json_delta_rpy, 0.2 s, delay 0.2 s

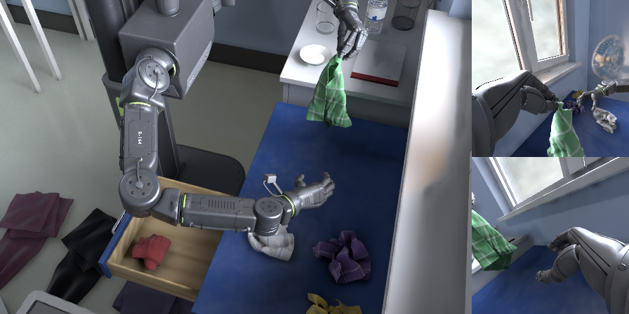R 537 -251 260, -9 90 -42, 97 18 17, 48, tips 13 9 105, 17 70 106, 3 70 105, -11 70 102, -23 72 92. L 532 5 460, -12 -68 -72, -77 53 -37, 0, tips 11 -34 105, 18 -42 105, 2 -42 106, -11 -38 102, -24 -39 92. Base. Camera 606 -992 1217, -23 60 -77, 95 32 -3

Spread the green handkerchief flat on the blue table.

{"right": {"grip": 0.59}, "left": {"position": {"x": -3.1, "y": -2.8, "z": 0.4}, "rotation": {"roll": 0.2, "pitch": -1.3, "yaw": -6.2}}}
